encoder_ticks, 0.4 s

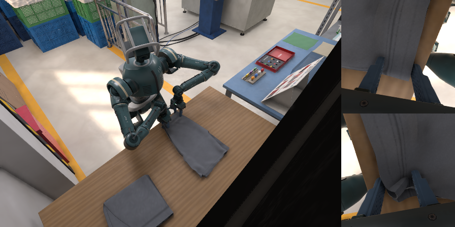R joints 68 28 -97 135 59 -89 18, 250 -48 816, 7 8 -99, 100 -1 7, 44. L joints 82 36 -111 141 60 -75 20, 247 90 817, 7 -10 -99, -100 0 -7, 44. Torso joints 355. Base. Camera 905 -603 1945, -47 44 -76, 72 69 -5
2820,2364,946,3585,2718,1039,2258,44,2982,2454,785,3651,2730,1194,2273,44,355,0,0,2048

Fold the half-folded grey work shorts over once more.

2820,2369,946,3576,2721,1046,2246,30,2982,2457,786,3642,2735,1200,2262,31,354,0,0,2048
